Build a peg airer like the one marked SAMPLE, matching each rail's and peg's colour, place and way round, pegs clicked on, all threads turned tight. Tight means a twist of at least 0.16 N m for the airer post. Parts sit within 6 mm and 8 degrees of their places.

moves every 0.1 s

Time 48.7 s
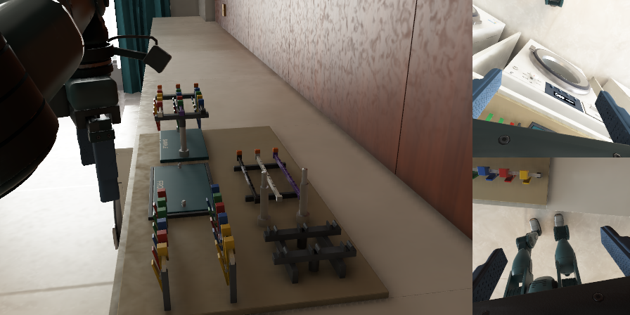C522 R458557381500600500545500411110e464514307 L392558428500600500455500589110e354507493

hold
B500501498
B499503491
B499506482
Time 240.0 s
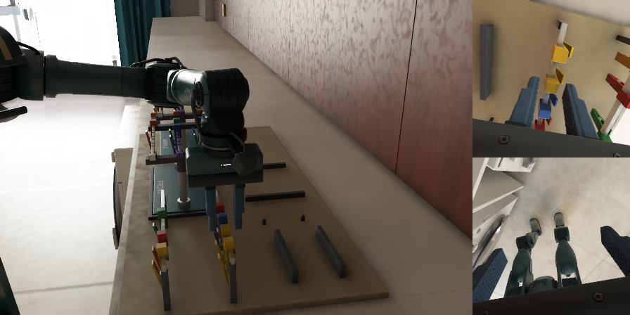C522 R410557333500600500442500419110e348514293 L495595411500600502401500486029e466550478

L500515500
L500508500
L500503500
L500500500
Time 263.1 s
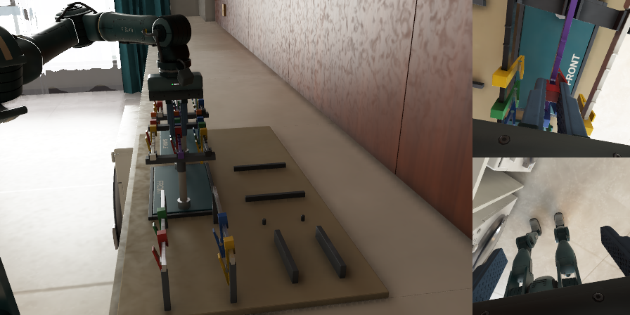C522 R410557333500600500442500419110e348514293 L469582489499600502401500486014e408527532

L500511500
L500511500
L500513500
L500514500
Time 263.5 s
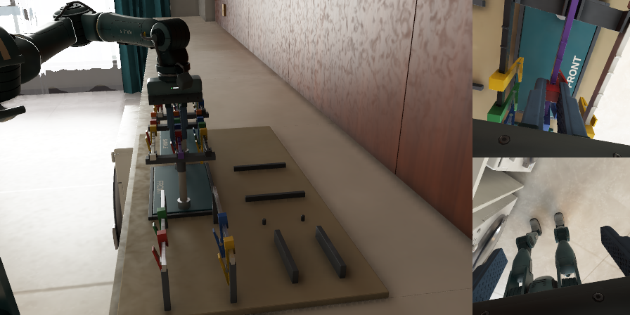C522 R409557333501600500442501419110e348514293 L468583489501600502401501486014e408526532

L500512500
L500509500500500502500
L499505500
L499502500
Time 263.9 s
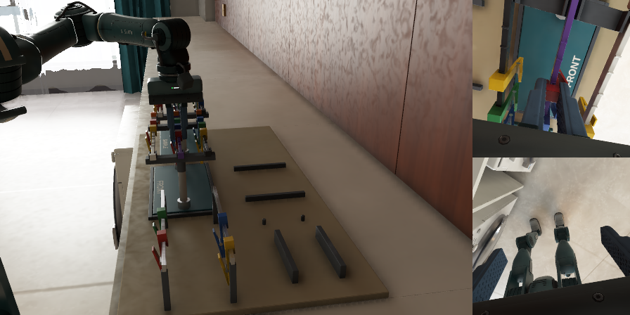C522 R410557333501600500442500419110e347514293 L468583489500600502401500486014e408527532

L499500500e501504500
hold
hold
hold
hold
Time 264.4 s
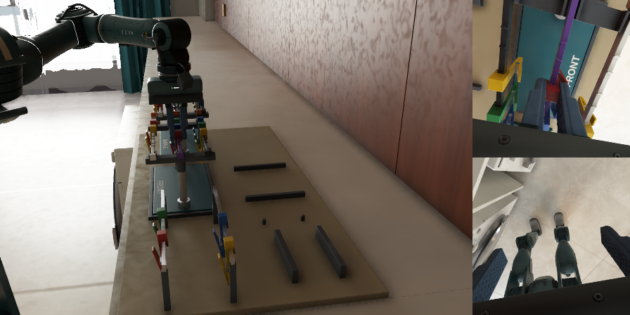C522 R410557333501600500442500419110e348514293 L468583489499600502401499486014e408528532

L500500500500500501515
hold
hold
hold
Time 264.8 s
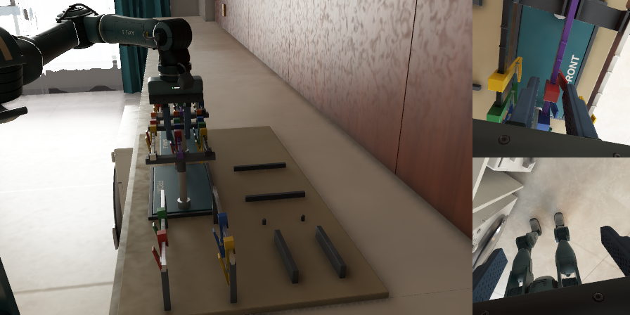C522 R410557333501600500442500419110e348514293 L468583489498600502401499486029e408528532

hold
hold
L500489499
L501478497
L504475487
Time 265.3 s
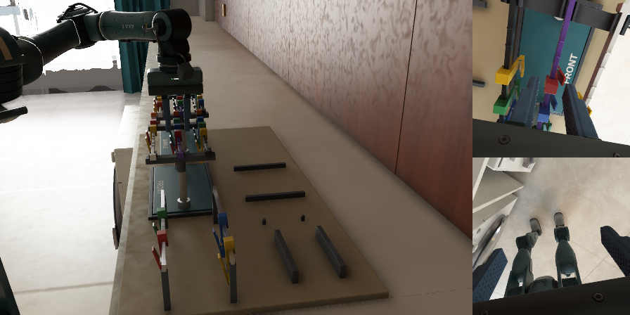C522 R410557333501600500442500419110e348514293 L469577488499600502401499486029e409527532

L507480476
L512490463500500500500
L516500453
L517505449
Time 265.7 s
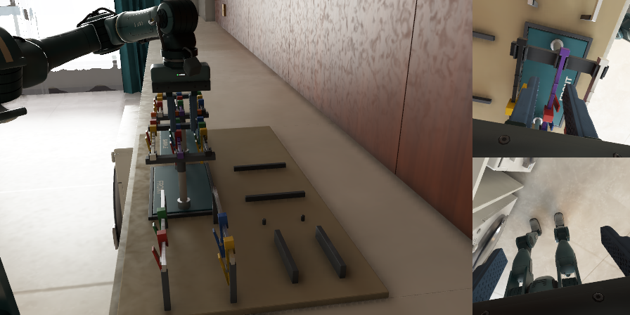C522 R410557333501600500442500419110e348514293 L474574471499600502401499485029e424530527

L516505449
L516505449
L516505448
L517505449e542517461
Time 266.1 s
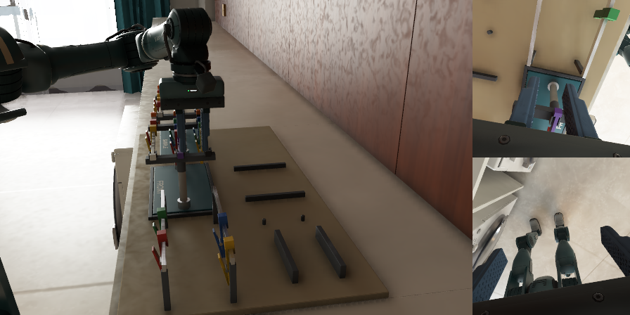C522 R410557333501600500442500419110e348514293 L481576448499600502401499485029e446539514

L517505449e537514459
L516505449500501499500
L516505449
L516504449e525504454
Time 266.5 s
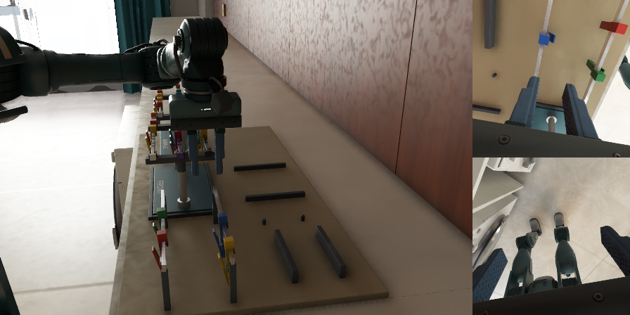C522 R410557333500600500442500419110e348514293 L489578426499600502401499486029e460544494

L516505449e521498454
L516506450e517494455
L515508454500500499500e513494458
L512516465e508500468
